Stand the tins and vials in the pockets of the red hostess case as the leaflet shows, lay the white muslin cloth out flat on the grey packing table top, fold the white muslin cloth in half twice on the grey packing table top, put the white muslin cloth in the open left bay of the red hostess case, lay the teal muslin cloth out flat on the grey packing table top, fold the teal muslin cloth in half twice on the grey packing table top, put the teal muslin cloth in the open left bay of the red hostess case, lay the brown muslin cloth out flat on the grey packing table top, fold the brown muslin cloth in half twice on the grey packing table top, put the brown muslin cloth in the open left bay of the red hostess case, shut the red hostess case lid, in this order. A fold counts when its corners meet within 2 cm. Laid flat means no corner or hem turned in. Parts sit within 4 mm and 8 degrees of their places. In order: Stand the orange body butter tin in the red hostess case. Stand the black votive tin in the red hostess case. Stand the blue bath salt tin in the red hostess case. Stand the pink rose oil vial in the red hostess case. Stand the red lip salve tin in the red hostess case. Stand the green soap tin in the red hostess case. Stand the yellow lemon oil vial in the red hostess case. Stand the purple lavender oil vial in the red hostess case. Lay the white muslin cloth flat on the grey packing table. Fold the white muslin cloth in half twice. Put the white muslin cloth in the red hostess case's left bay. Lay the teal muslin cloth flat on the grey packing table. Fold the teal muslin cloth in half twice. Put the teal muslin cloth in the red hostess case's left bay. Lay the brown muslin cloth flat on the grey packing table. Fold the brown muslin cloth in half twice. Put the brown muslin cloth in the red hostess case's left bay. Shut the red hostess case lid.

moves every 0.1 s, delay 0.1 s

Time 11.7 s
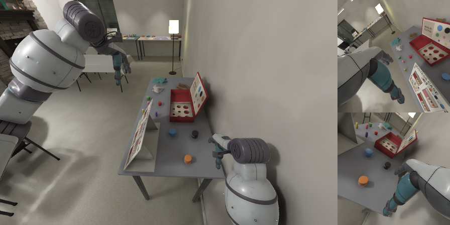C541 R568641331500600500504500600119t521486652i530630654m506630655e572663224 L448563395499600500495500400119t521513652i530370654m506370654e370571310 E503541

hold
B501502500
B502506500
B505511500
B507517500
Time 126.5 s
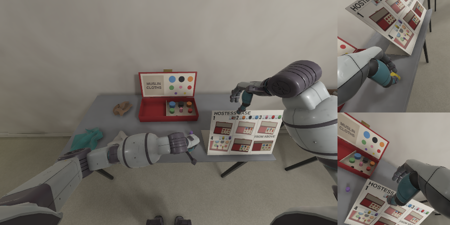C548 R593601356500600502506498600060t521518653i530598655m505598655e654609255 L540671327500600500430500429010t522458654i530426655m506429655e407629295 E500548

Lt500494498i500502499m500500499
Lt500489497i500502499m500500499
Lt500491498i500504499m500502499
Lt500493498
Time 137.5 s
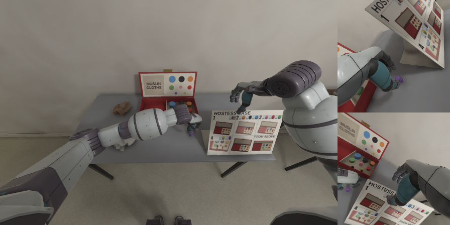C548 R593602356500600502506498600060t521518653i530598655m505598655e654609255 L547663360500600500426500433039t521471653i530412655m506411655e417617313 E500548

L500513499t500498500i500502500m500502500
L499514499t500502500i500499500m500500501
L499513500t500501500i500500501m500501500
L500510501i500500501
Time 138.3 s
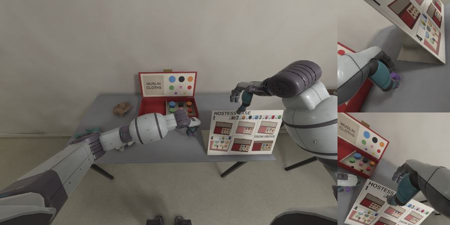C548 R593601356500600502506498600060t521518653i530598655m505598655e654609255 L547671359500600500426500433036t522470653i530414655m506414655e417620310 E500548

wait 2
Lt500499500m500502500
Lt500496500i500504500m500505500
Lm500505500
Lt500496500m500505500
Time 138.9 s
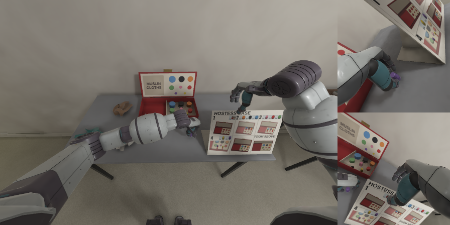C548 R593601356500600502506498600060t521518653i530598655m505598655e654609255 L547672359500600500426500433033t522469653i530414654m506416655e417620310 E500548

Lt500497500i500504500m500505500
Lt500497500m500505500
Lt500497500i500504500m500505500
Lt500497500i500504500m500505500
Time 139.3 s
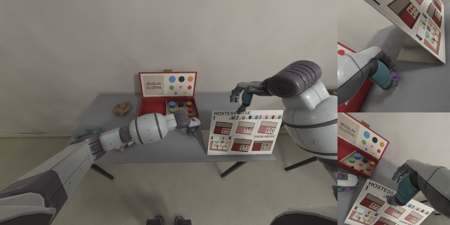C548 R593601356500600502506498600060t521518653i530598655m505598655e654609255 L547672359500600500426500433022t522464653i530420654m506423655e417620310 E500548

Lt499496500i500504500m500505500
Li500504500m500505500
Lt500496500i500504500m500505500
Lt500501500i500504500m500500499
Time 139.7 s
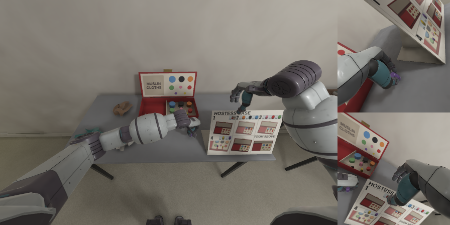C548 R593601356500600502506498600060t521518653i530598655m505598655e654609255 L547672359500600500426500433014t521461653i530425654m506428655e417620310 E500548

Li500504500
Lt500496499i500501500m500502499
Lt501491498i500501499m500504499
Lt501493499m500504500
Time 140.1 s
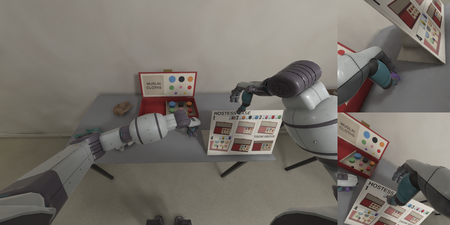C548 R593601356500600502506498600060t521518653i530598655m505598655e654609255 L547672359500600500426500433014t521462653i530427655m506429654e417620310 E500548

Lt500495499m500502500
Li500503499m500503499
Lt500494499
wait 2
L500495500
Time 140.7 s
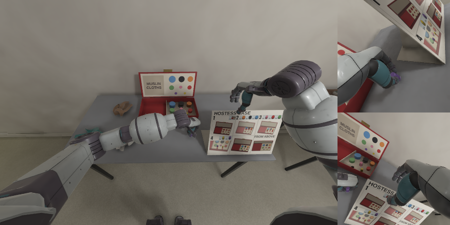C548 R593601356500600502506498600060t521518653i530598655m505598655e654609255 L547671359500600500426500433011t522460653i530426654m506430655e417620310 E500548

L500488500
L500479500
L499473501e497488510
L496469507500503500500e495482513
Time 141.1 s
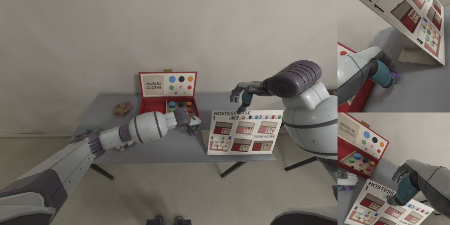C548 R593601356500600502506498600060t521518653i530598655m505598655e654609255 L547667359500600500426500433011t522460653i530426654m506430655e417619311 E500548

L492468514500505500500e492478514
L488471522499507500500
L485477527499509500500t499495498
L484482531499511500500i500503499m500503499
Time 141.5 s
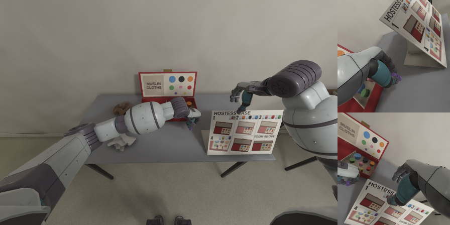C548 R593601356500600502506498600060t521518653i530598655m505598655e654609256 L544654365500600501422500438010t522459653i530426654m506431654e413610317 E500548

L483487532500513499500t499494498i500504499
L482492533500513499500t500493498
L481496534499512500500
L481498535499512500500
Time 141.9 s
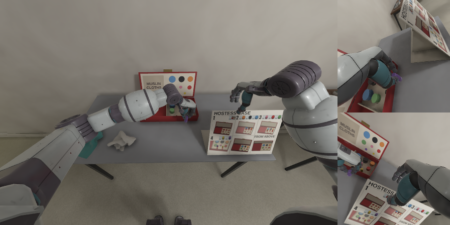C548 R593602356500600502506498600060t521518653i530598655m505598655e654609255 L537648378500600501412500453010t521459653i530427654m505431654e409601321 E500548

L482502534500512500500
L482506533500510499500e503491507
L483510532500507499500
L486519527500504500500
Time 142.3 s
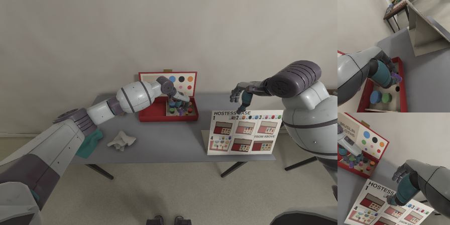C548 R593602356500600502506498600060t521518653i530598655m505598655e654609255 L529649393500600500405500469010t521459653i530427654m505431654e410596324 E500548

L490528518
L494531509
L498526503
L500519500
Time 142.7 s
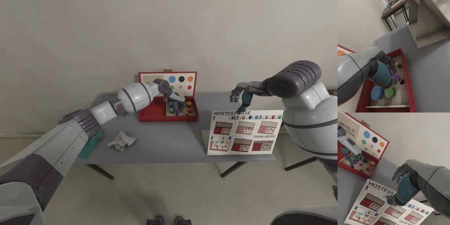C548 R593602356500600502506498600060t521518653i530598655m505598655e654609255 L525658401500600499404500472010t521459653i530427654m505431654e413599324 E500548

L500514500t500496499i499503499
L500507500
hold
hold
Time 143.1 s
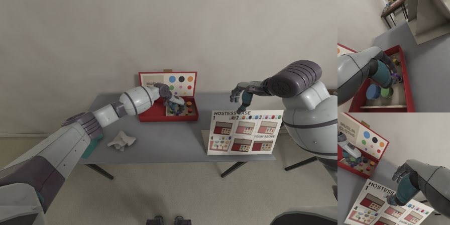C548 R593601356500600502506498600060t521518653i530598655m505598655e654609255 L525666402500600500404500472010t521459653i530426654m505431654e415602323 E500548

hold
L500500501
hold
L499500502
hold
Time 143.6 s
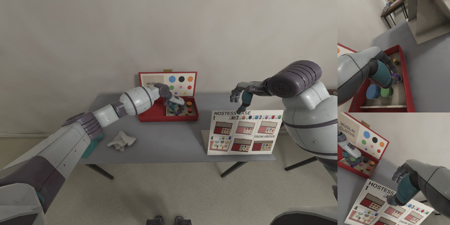C548 R593601356500600502506498600060t521518653i530598655m505598655e654609255 L525666402500600500404500472010t521459653i530426654m505431654e415602323 E500548

hold
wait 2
L500502500
L500503500
L500504500
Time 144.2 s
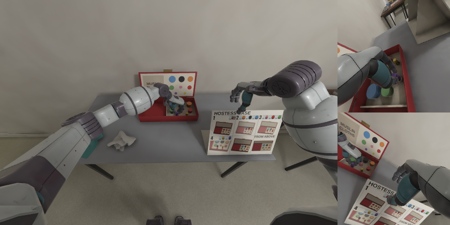C548 R593601356500600502506498600060t521518653i530598655m505598655e654609255 L524666402500600500404500472010t521459653i530426654m505431654e415602323 E500548

L500504500
L500504500
L500504500
hold
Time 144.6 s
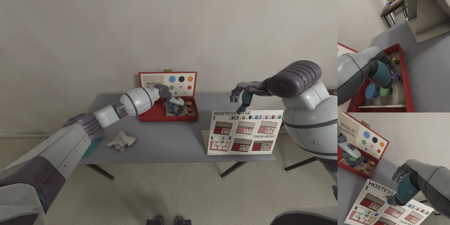C548 R593601356500600502506498600060t521518653i530598655m505598655e654609255 L524668402500600500404500472010t521459653i530426654m505431654e415603323 E500548

hold
L500500500
hold
hold
L500501500t500498500i500501500m500501500
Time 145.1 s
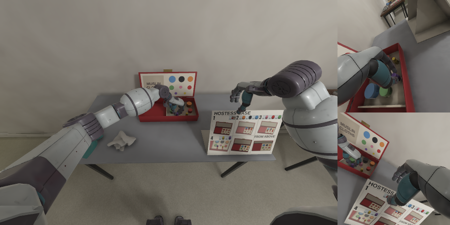C548 R593601356500600502506498600060t521518653i530598655m505598655e654609255 L524668402500600500404500472010t521459653i530426654m505431654e416603323 E500548

Lt500499500i500501500m500501500
Lt500501500i500499500m500499500
hold
L500501500t500501500i500498500m500498500
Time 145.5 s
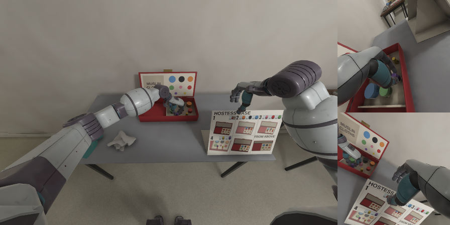C548 R593601356500600502506498600060t521518653i530598655m505598655e654609256 L524668402500600500404500472012t521461653i530426654m505431655e416603323 E500548

Lt500501500i500498500m500498500
Lt500505500i500494500m500494500
Lt500505500m500491500
Lt500503500i500497500m500492500
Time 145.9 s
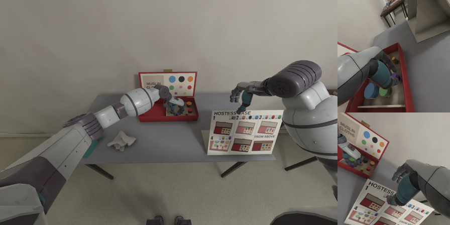C548 R593601356500600502506498600060t521518653i530598655m505598655e654609255 L524669402500600500404500472017t521462653i530423654m505428654e416603323 E500548

hold
Lt500499500
hold
L500499500
L500492500e497494502
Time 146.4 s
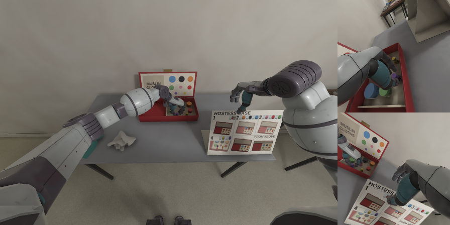C548 R593601356500600502506498600060t521518653i530598655m505598655e654609255 L524669402500600500404500472024t521465653i530420654m505420654e416603323 E500548

L500484500e495490504
L500480500
L500482499500500500500
L500481500
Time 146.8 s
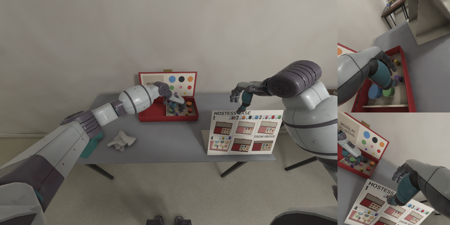C548 R593601356500600502506498600060t521518653i530598655m505598655e654609255 L524662402500600500404500472024t521465653i530420654m505420654e414600324 E500548

L500481500
L501488500
hold
hold
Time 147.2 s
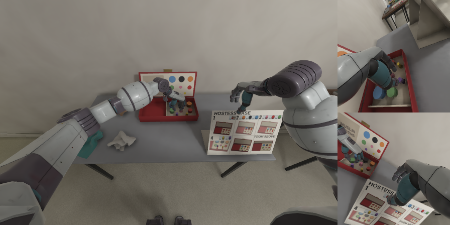C548 R593601356500600502506498600060t521518653i530598655m505598655e654609256 L524656402500600500404500472024t521465653i530420654m505420654e413597325 E500548

hold
L498495498500498500500t500502500i500498500m501498500
L495490495500495500500t500505500i500495500m501494500
L492484492500492500500t500508500i500491500m500491500
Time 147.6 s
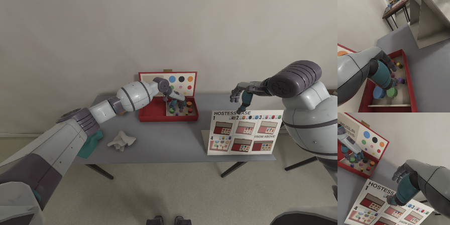C548 R593601356500600502506498600060t521518653i530598655m505598655e654609255 L524656402500600500404500471025t521465653i530419654m505420654e412597325 E500548

L490480489500489500500t501510500i500490500m500490500
L488479488500486500500t501511500i500489500m500489500
L486481487500485500500t500511500i500489500m500489500
L485485487500484500500t500512500i500489500m500489500
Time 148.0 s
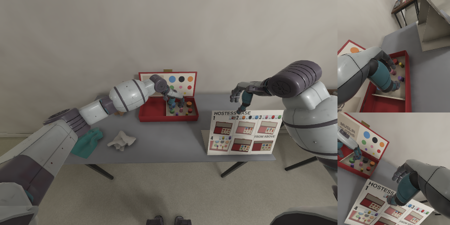C548 R593601356500600502506498600060t521518653i530598655m505598655e654609255 L519647397500600500411500454051t522477653i530406654m506406655e404595322 E500548

L485488487500484500500
L485491487500484500500e482498490
L485492487500484500500
L485492487499485500500
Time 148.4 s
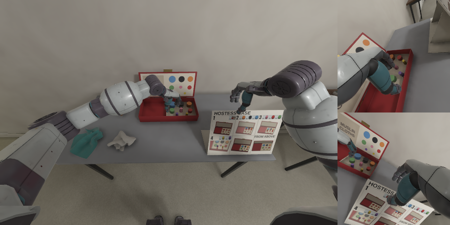C548 R593601356500600502506498600060t521518653i530598655m505598655e654609255 L513641392500600501425501434069t521487653i530397654m506397654e395595317 E500548

L485493487499485500500
L485494487500484501500
L484494488500484501500
L485495488500484501500
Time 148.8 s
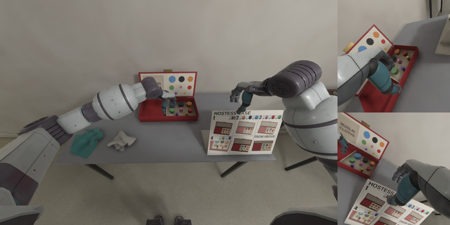C548 R593601356500600502506498600060t521518653i530598655m505598655e654609255 L506638386500600500443501418070t521487653i530397654m506397654e389596312 E500548

L484495488500484501500
L484497488500484500500
L484497489500485500500
L484497489499485501500
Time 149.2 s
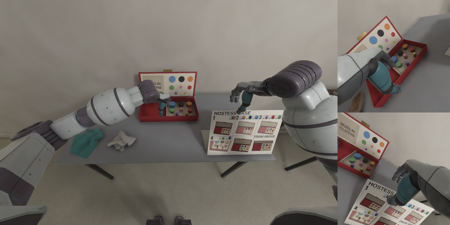C548 R593601356500600502506498600060t521518653i530598655m505598655e654609255 L499636381501600501464501407070t521487653i530397654m506397654e385598308 E500548

L484498489499485501500e496501495
L486500491500486501500e496501496
L489500492500489501500
L492500494499492501500
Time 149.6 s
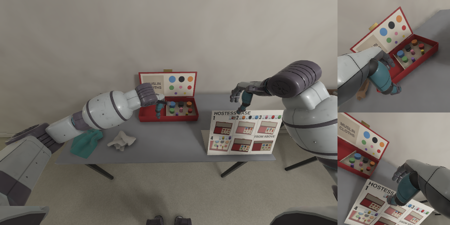C548 R593601356500600502506498600060t521518653i530598655m505598655e654609255 L493635377501600501485501401070t521487653i530397654m506397654e383599305 E500548

L494499497500495501500
L497500499500497501500
hold
hold
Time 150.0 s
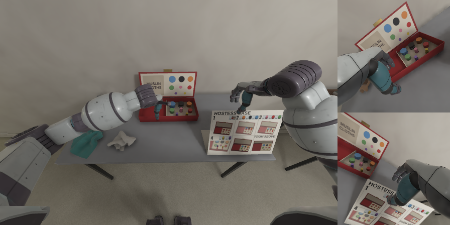C548 R593601356500600502506498600060t521518653i530598655m505598655e654609255 L490635375500600501492501400070t521487653i530397654m506397654e382600304 E500548

hold
B500501500
B500503500
B500507500
B499511500
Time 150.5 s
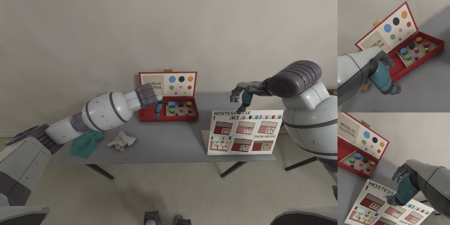C548 R592602356500600502506498600060t521518653i530598655m505598655e654609255 L490635376500600501492500400070t521487653i530397654m506397654e382600305 E500548

B499515500
B499518500
B499522500
B499525500
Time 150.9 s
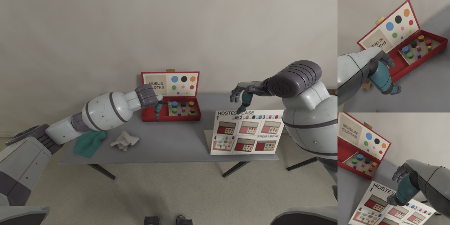C548 R593601356500600502506498600060t521518653i530598655m505598655e654609255 L490635376500600501492500400070t521487653i530397654m506397654e382600305 E500548

B499527500
B498530500
B498533500
L499500499 B498534500
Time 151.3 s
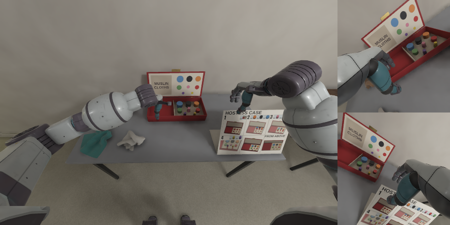C548 R593601356500600502506498600060t521518653i530598655m505598655e652609255 L490635375500600500492500400070t521487653i530397654m506397654e381600304 E500548

B498536500
B498537500
B498538500
B498539500
